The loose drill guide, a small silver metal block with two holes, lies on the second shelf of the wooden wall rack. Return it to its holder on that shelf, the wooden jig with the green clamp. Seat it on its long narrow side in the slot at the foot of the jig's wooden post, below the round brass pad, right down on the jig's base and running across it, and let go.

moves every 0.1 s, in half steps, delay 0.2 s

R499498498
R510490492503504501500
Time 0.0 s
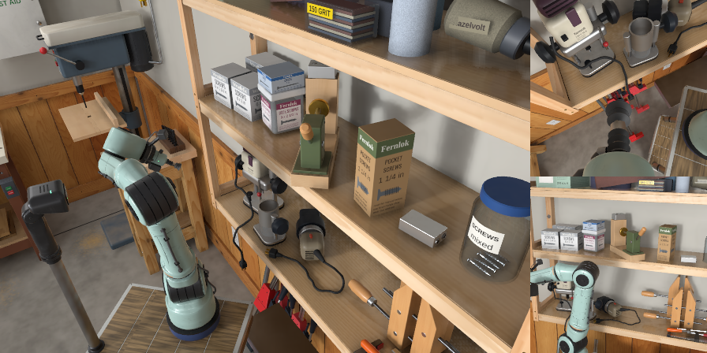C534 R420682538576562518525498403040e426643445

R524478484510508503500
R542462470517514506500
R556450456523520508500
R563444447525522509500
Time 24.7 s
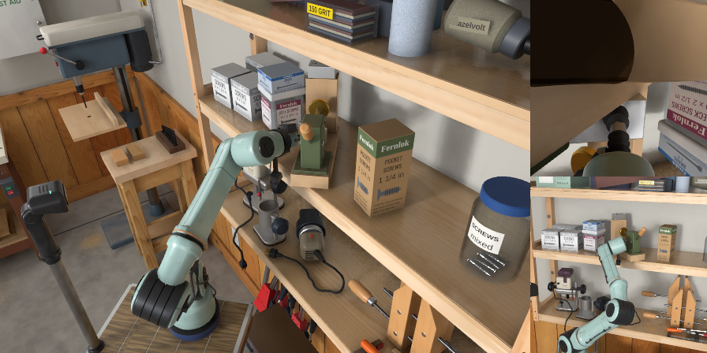C534 R518637496564528571423525559040e435673398

R497498499
R494496496
R492494490
R495494487492508501500
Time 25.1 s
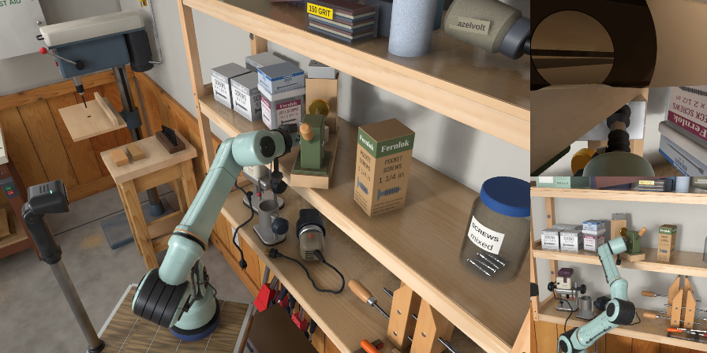C534 R518637496564528571423526559040e435673398

R502492484486516503500
R504490483484518504500
R506492483483518505500
R507492484481520506500
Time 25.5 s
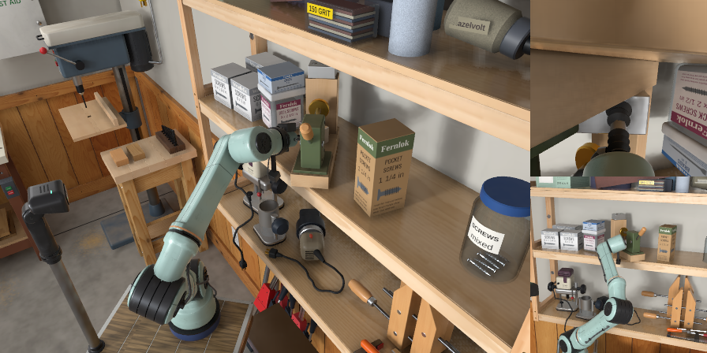C534 R518636493569534564427528563040e431669401

R507492484481520507500
R509494484484518509500
R510494487486518508500
R509496507491512504500
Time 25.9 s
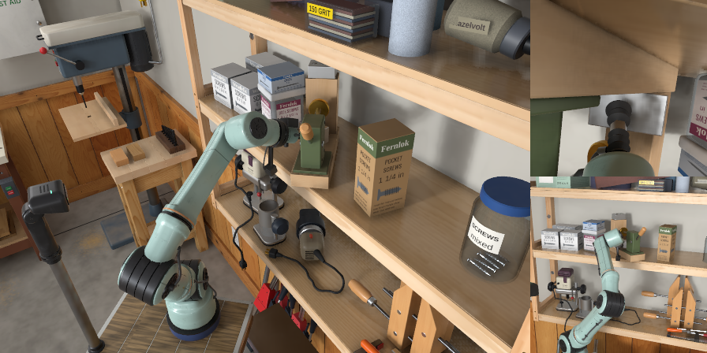C534 R520635489575546548435534568040e427662409

R506498526
R505498528e511488517
R504498526
R501498519
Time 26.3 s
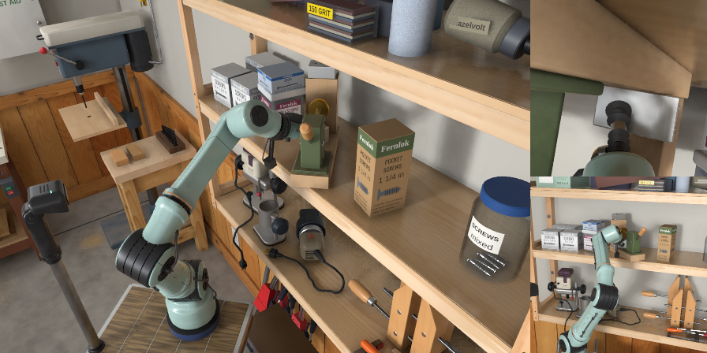C534 R523634492577550540439536571040e427658414

R498498512
R492498501
R483498494
R460498497
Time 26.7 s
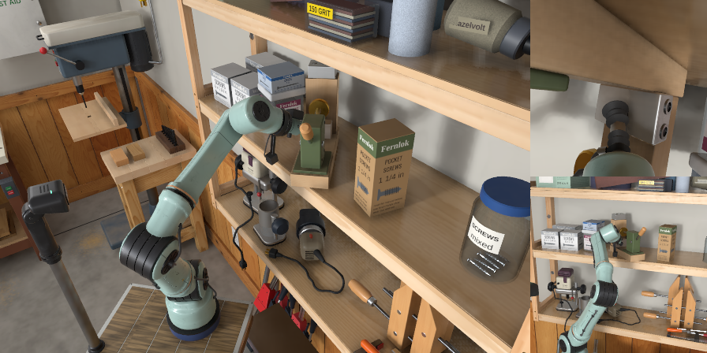C534 R523634495577550541439536571040e428657416

R442498506
R440498511
R453500512
R479506532e499494509
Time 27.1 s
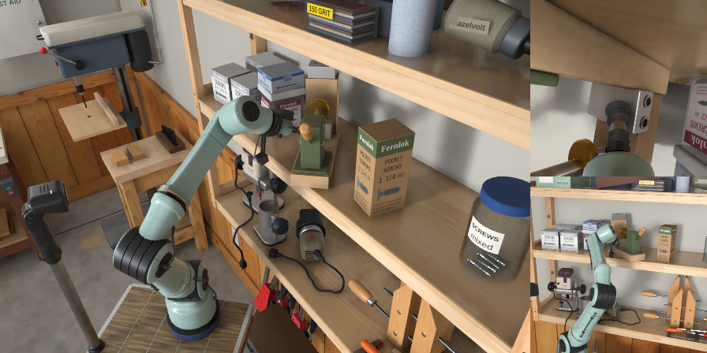C534 R514634496577550541439536571040e422658414

R499512552
R515510537
R523502508
R524498495
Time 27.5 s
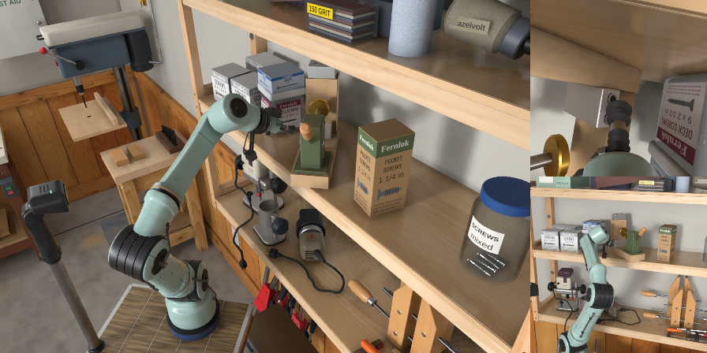C534 R510636503577550540439536571040e422656416

R517498495
R511498496
R507498497
hold
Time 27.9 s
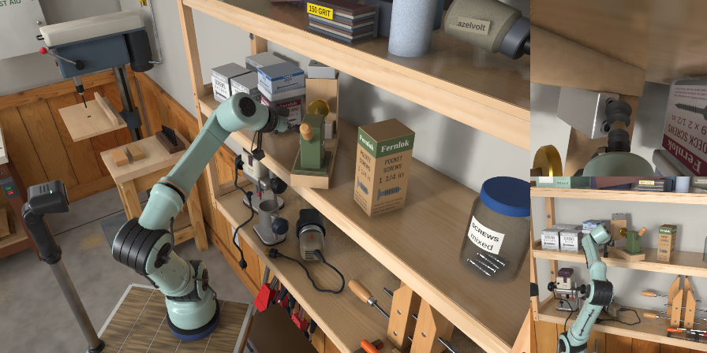C534 R516636504577550540439536571040e424655419

hold
R499498498
hold
hold
hold
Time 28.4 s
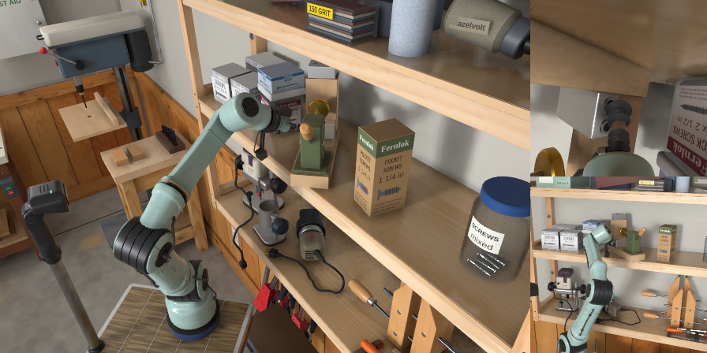C534 R517636504577550541439536571040e425655419

R497498497
R494498496
hold
R497498499
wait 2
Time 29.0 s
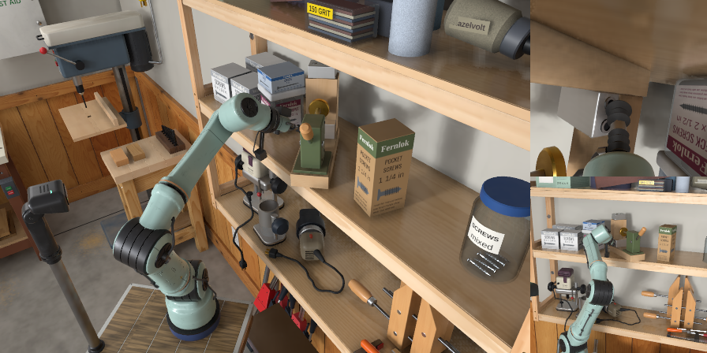C534 R516636504577550541439536571040e424655418

R487496494
R475494491
R464486486
R456478481
R451470470497500503500
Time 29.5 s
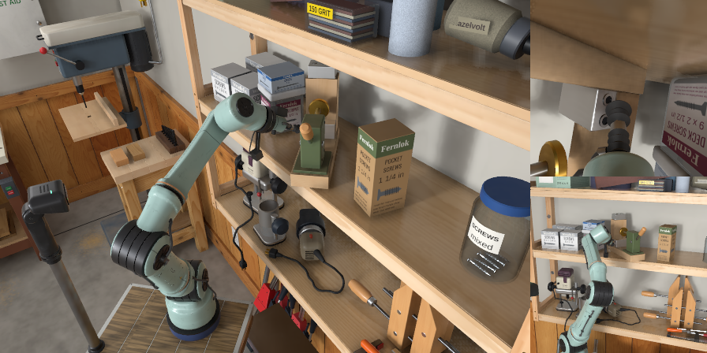C534 R512635502577550540439536571040e422656417

R449464460497500508500e500512483
R454464450494500511500e504510483
R460470443493500514500
R467478451493500514500
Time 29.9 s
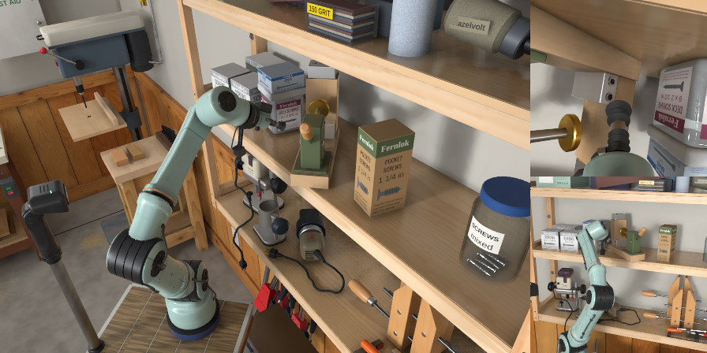C534 R501627494574555539437535570040e421659413

R476482462496500510500
R487490479498500505500
hold
hold
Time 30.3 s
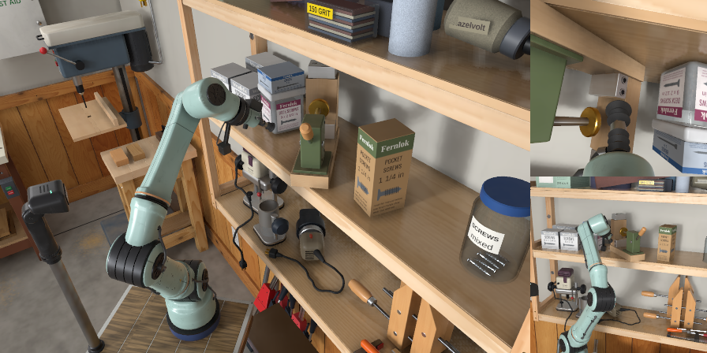C534 R496624486569562537435532568040e421659412

hold
hold
hold
hold
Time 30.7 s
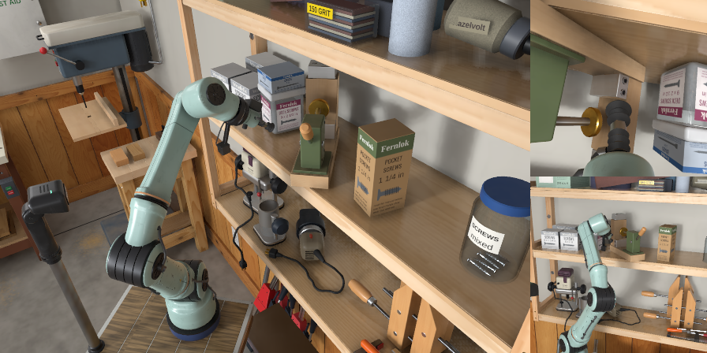C534 R496624486569562537435532568040e421659412

hold
hold
hold
hold
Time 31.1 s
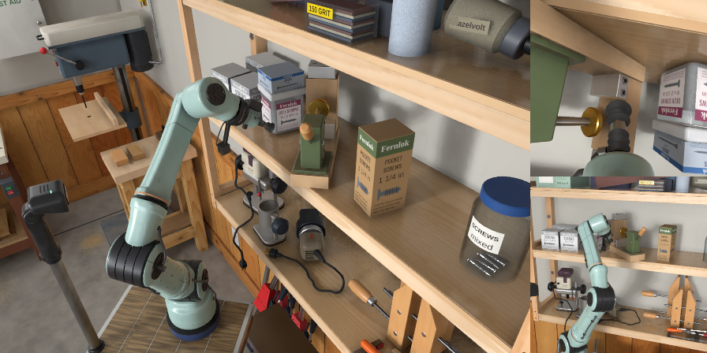C534 R496624486569562537435532568040e421659412

done
